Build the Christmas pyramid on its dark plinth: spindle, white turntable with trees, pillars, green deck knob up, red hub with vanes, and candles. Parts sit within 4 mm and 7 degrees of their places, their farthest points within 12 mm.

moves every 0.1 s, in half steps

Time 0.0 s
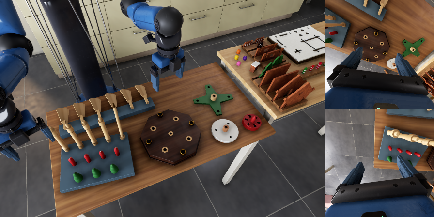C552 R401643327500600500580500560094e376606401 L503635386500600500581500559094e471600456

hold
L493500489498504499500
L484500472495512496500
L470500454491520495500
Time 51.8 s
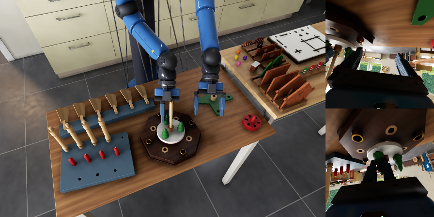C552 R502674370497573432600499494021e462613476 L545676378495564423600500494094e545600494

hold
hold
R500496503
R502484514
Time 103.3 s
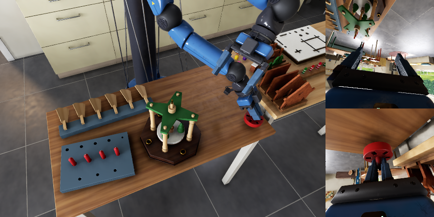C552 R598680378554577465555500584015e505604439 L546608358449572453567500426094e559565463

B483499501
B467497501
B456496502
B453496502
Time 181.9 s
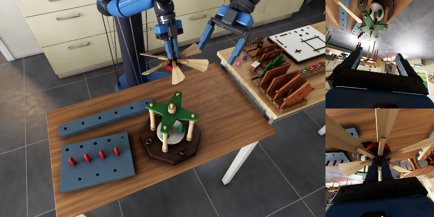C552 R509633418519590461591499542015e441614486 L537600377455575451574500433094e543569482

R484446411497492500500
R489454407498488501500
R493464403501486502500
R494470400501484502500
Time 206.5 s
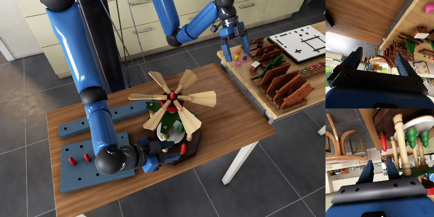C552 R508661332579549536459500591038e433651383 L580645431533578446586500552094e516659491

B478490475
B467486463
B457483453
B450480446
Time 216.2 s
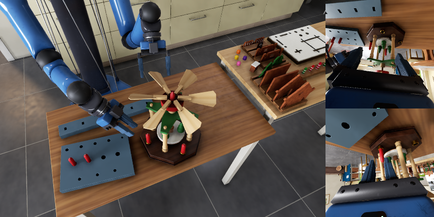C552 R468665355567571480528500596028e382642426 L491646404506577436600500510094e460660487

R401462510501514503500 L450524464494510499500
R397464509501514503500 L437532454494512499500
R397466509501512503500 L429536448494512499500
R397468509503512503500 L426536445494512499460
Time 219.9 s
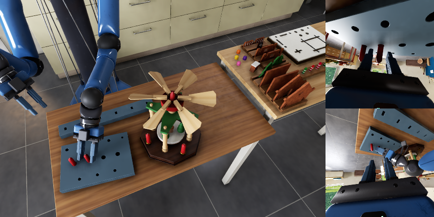C552 R393643363553577463557500582028e351657436 L427683334485571431598500478038e439642454

hold
hold
hold
hold
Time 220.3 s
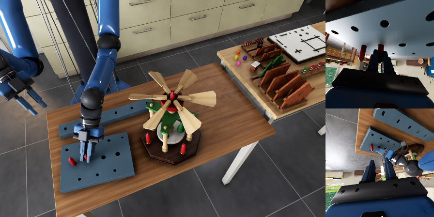C552 R393643362553577463557500582028e351657436 L427683334484571431597500478014e439642454

hold
L499498502
L500490500
L500480500
L500468500
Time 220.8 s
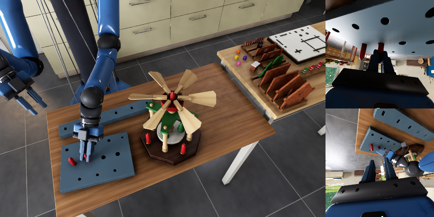C552 R393643362553577463557500582028e351657436 L427681334484571431597500478014e439642454

L501462503
L503454512498500499500
L508452526497502501500
L515458550497506501500
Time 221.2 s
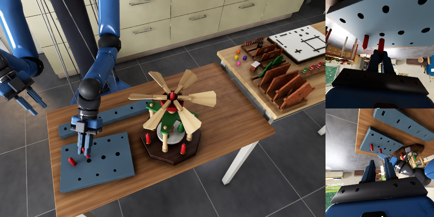C552 R393643362553577463557500582028e351657436 L427672337484570431597500477014e440644456

L522466573497510501500
L529472587495512502500
L534474590495512502500
L543476590497512501500
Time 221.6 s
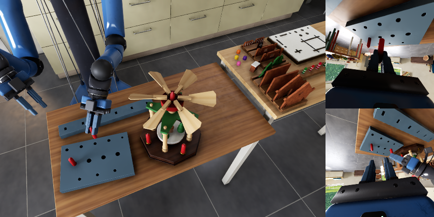C552 R393643363553577463557500582028e351657436 L434665355478568430595500470014e444654470

L548480588497512501500
L557484583497510501500
L564488577497508501500
L571494571499508502500
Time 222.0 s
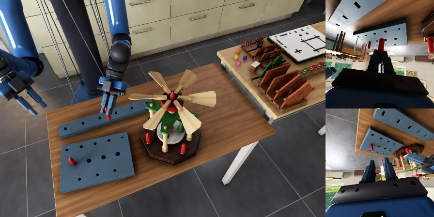C552 R393643363553577463557500582028e351657436 L446661373472566430593500463014e449660483

L577498568499506502500
L585502560
L588508553500502500500
L590510547
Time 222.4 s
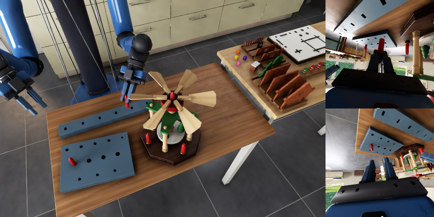C552 R393643363553577463557500582028e351657436 L464661387469565431591500460014e453662491

L595512543500502500500
L596514541
L595514538
L595514536
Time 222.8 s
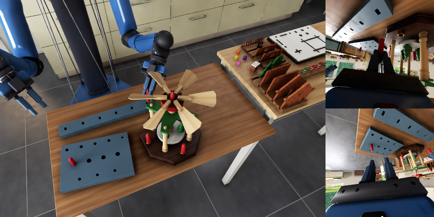C552 R393643363553577463557500582028e351657436 L485664396468565431591500459014e459662493

L596512530501500498500
L597512518503502497500
L598512501503504497500
L594512477503506497500
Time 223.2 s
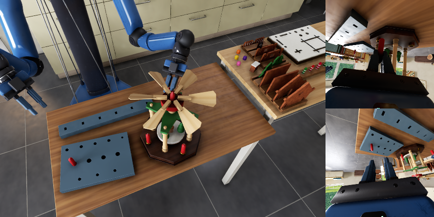C552 R393643363553577463557500582028e351657436 L506667400468566433590500457014e470658490

L588512456503508497500
L573508436505508498500
L556504420505508498500
L538502416504508495500
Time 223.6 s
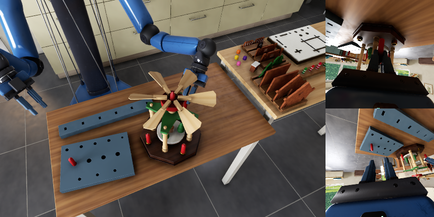C552 R393643363552577463557500582028e351657436 L523669387463569437587501450014e486645476

L525502421504508495500
L515500439502506496500
L508498458501504498500
L503500479
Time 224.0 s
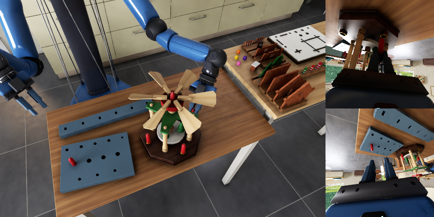C552 R393643362553577463557500582028e351657436 L527670374461571441584500446014e493631465

L501500494501500498500
L498500499
hold
hold
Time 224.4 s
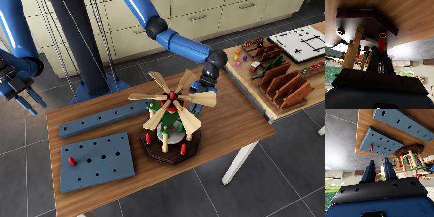C552 R393643363553577463557500582028e351657436 L527670373462571441584500446014e493631464

hold
L500510500
L499524497
L498528499
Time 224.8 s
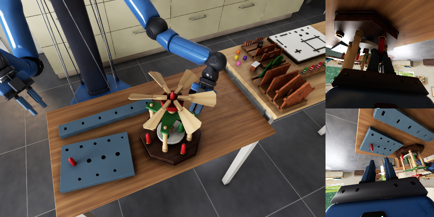C552 R393643363553577463557500582028e351657436 L527673372462571441584500446014e493630464

L500526500
L499524502
L499524502
L499518502
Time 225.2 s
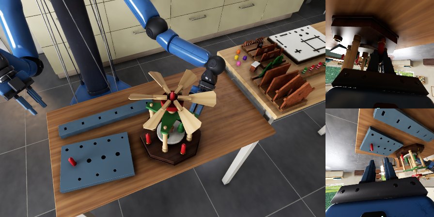C552 R393643363553577463557500582028e351657436 L527676373462571440584499446014e493630464

hold
hold
L500506500
L500500500502500501514
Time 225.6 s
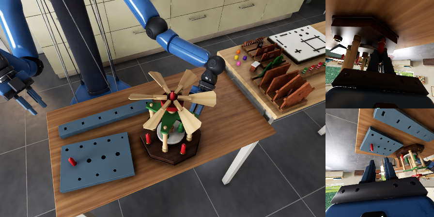C552 R393643363553577463557500582028e351657436 L527676372462571440584500446014e493630464

hold
hold
hold
hold
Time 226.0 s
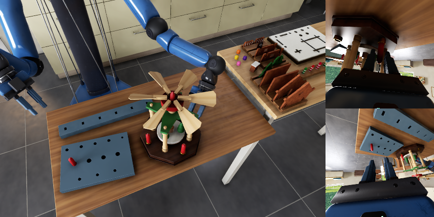C552 R393643363553577463557500582028e351657436 L527677373462571441584500446028e493630464

L500498500
L501496503
L509484515
L513470530500500500510
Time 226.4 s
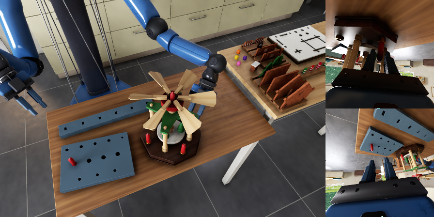C552 R393643362553577463557500582028e351657436 L528674375462571441584500446028e493631465

L504466546500504500500
L487470558497510501500
L463478567497514503500
L437484571496514505500
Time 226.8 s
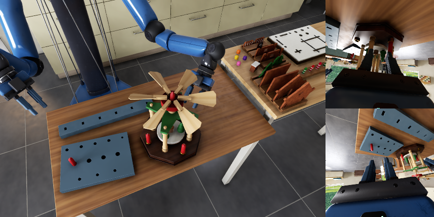C552 R393643363553577463557500582028e351657436 L523668388457570442580500440038e491639472

L416490559493512506500
L402492541492506507500
L395496514491500509500
L393500489489494510500
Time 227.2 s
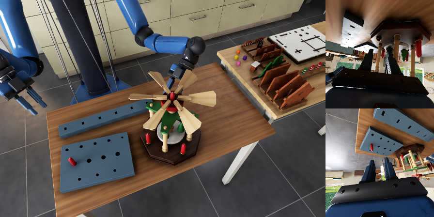C552 R393643363553577463557500582028e351657436 L502667394453564439579500438038e477652482

L396504468490486508500
L402506456490482508500
L407506447490482508500
L410506442490482507500
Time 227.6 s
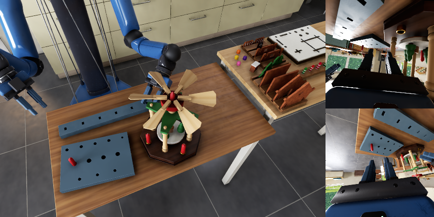C552 R393643363553577463557500582028e351657436 L481668384458556429586500449038e463659488

L411504440491482505500
L413502441491484505500
L413502441492486503500
L413502441493488501500
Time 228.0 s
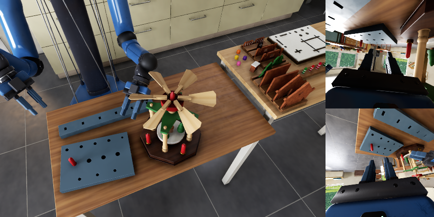C552 R393643363552577463557500582028e351657436 L461669371465551421592500460038e454661489

L413500439495490502500
L412496438497492503500
L412494438
L414492437
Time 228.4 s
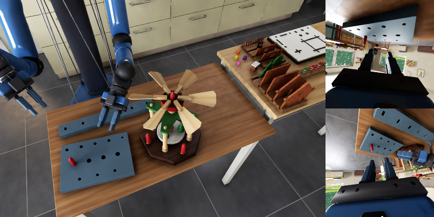C552 R393643363552577463557500582028e351657436 L441668357468548418593500464038e448660483

L413492439
L413490439501502498500
L419490441
L428490450503504499500
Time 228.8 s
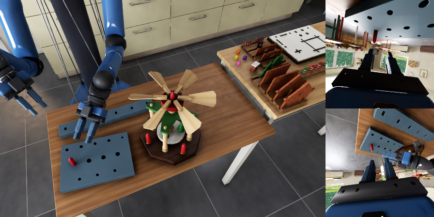C552 R393643362552577463557500582028e351657436 L423667344468549419593500463038e443655471

L445492462
L463494475
L483496488
hold
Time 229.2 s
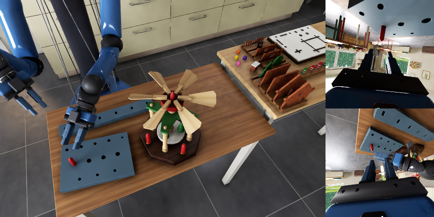C552 R393643362553577463557500582028e351657436 L416665339467550420592500462038e440651465

hold
L500500500
L500504500
L498518495
L496534489
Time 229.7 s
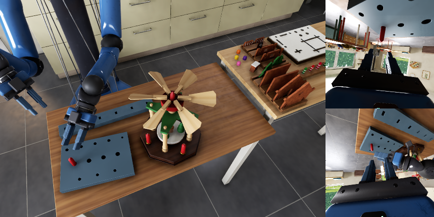C552 R393643363553577463557500582028e351657436 L416667339467550420592500462038e440651465

L495544487
L494550484
L491548481
L491540476
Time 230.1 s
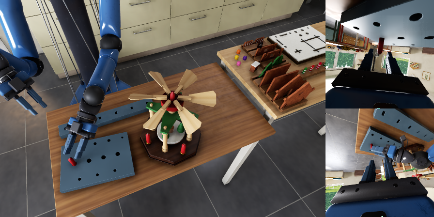C552 R393643363553577463557500582028e351657436 L414678335467550420592500462038e439649462

L490528474
L489520475
L493508486
hold
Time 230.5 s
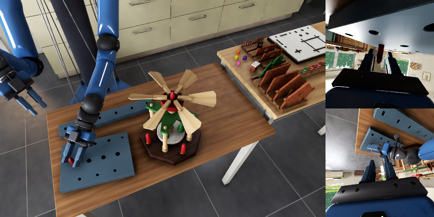C552 R393643362553577463557500582028e351657436 L412682330467550420592500462038e438644456

hold
L499500502500500500463
hold
hold
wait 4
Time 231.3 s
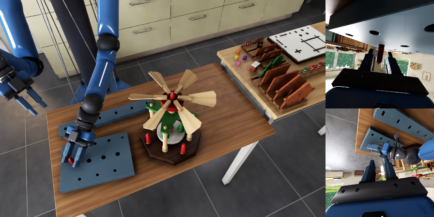C552 R393643363553577463557500582028e351657436 L412683330467550420592500462038e438644456

hold
hold
hold
hold
hold
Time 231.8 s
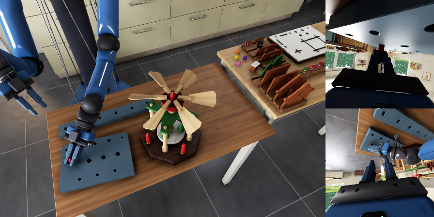C552 R393643363553577463557500582028e351657436 L412683330467550420592500462014e438644456

L500494500
L500486500
L500476500
L500466500
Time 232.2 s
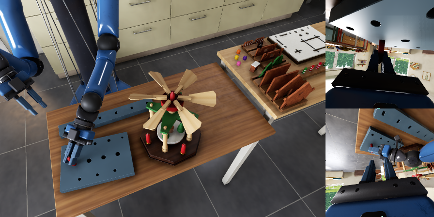C552 R393643362553577463557500582028e351657436 L412679330467550420592500462014e438644457

L504458506500502500500
L512454517500504500500
L526458534497506501500
L543470555495510502500
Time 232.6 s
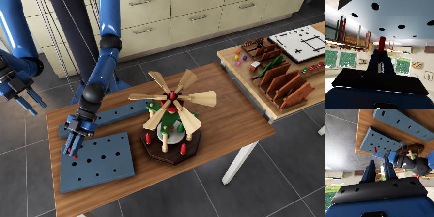C552 R393643362553577463557500582028e351657436 L417670336464549421591500458014e440647460

L558480570494512504500
L567484576494512504500
L573486577495512502500
L575490576497510503500
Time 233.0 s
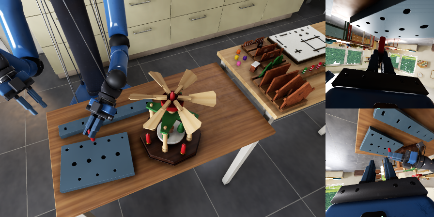C552 R393643363553577463557500582028e351657436 L432666352456545422587500451014e447656474

L579494573497506501500
L583496568500504500500
L589500564
L594504560
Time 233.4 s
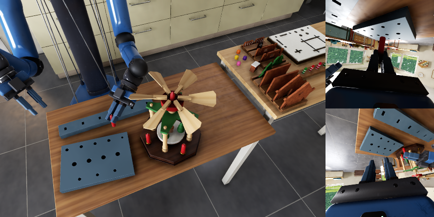C552 R393643363553577463557500582028e351657436 L451666367454545423586500449014e452660485

L596506554501496498500
L598508551503494497500
L599510547
L604510542504498500500
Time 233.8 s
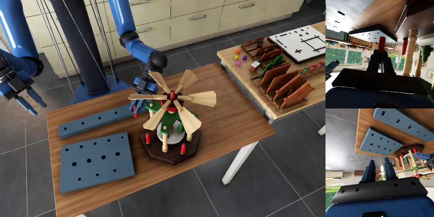C552 R393643363553577463557500582028e351657436 L472668378457547423587500451014e457661490

L601508534505502498500
L594506525503506497500
L578504518503508497500
L556502508503506497500
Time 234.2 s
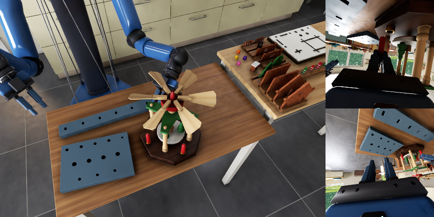C552 R393643363553577463557500582028e351657436 L491669384454549426585500447014e466658487

L532500501501504498500
hold
hold
hold
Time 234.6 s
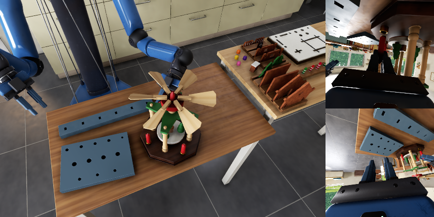C552 R393643363553577463557500582028e351657436 L494669384453550427584500446014e469656485

hold
L500512500
L502524501
L500526500
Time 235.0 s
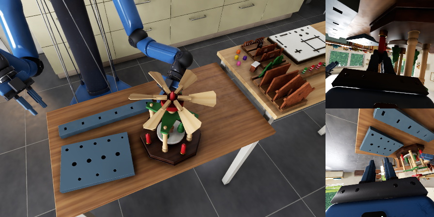C552 R393643363553577463557500582028e351657436 L494672384453550427584500446014e469657485

L500524500
L499526502
L501524503
L501516503
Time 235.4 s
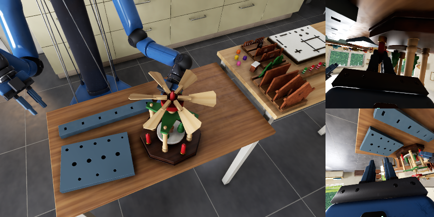C552 R393643363553577463557500582028e351657436 L494676383453549426584499446014e468657486

hold
hold
L502506501
L502502501504500500514
L502500501
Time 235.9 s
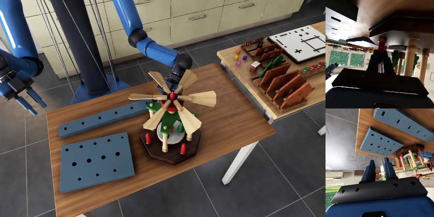C552 R393643363553577463557500582028e351657436 L494676383453549427584500446014e469657486

hold
hold
L501496503
L508490512
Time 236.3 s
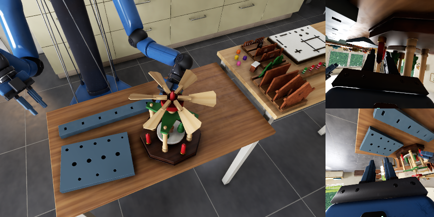C552 R393643363553577463557500582028e351657436 L494676384453550427584500446028e469657486

L515482524
L518476532
L520474533
L519468531
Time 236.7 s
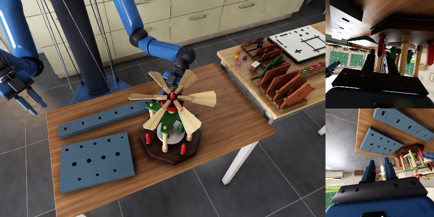C552 R393643363553577463557500582028e351657436 L498671390454550427584500446028e470657488

L518460528
L520454529
L521450531
L516460527
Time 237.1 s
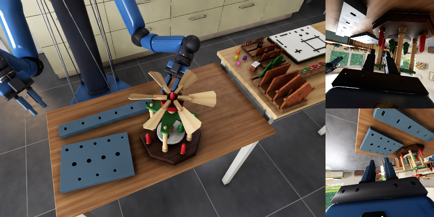C552 R393643362553577463557500582028e351657436 L502661397454550427584500446028e472657489

L511472518
L505486509
L501496503
hold
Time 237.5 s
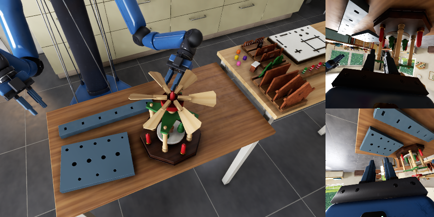C552 R393643362553577463557500582028e351657436 L504658399453550427584500446028e473656490

hold
R500500500500500500540 L503496503500500500540
R500500500500500500540 L505494509500500500540
R500498500500500500540 L507490514500500500540
R499498502500500500540 L510488516500500500540
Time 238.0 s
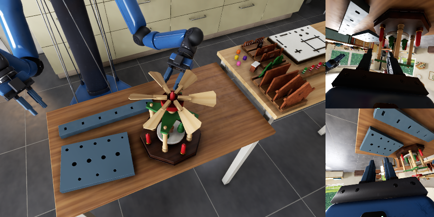C552 R393643362553577463557500582028e351657436 L505656401453550427584500446051e474656490

R499500502500500500540 L510488516500500500540
R500500500500500500540 L509490515500500500529
R500500500500500500540 L508492512
R500500500500500500528 L506494507
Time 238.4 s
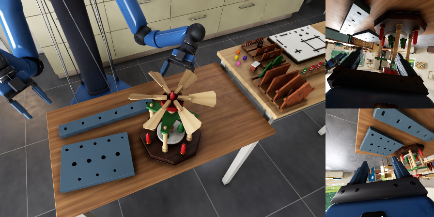C552 R393643363553577463557500582069e351657436 L507654404454550427584500446094e475656491

L503496503
hold
hold
hold
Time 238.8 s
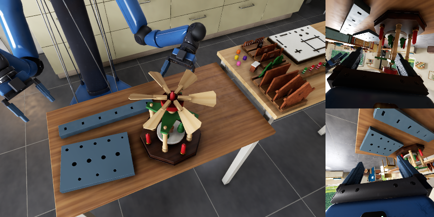C552 R393643363553577463557500582094e351657436 L508654405454550427584500446094e476656491

hold
hold
hold
hold
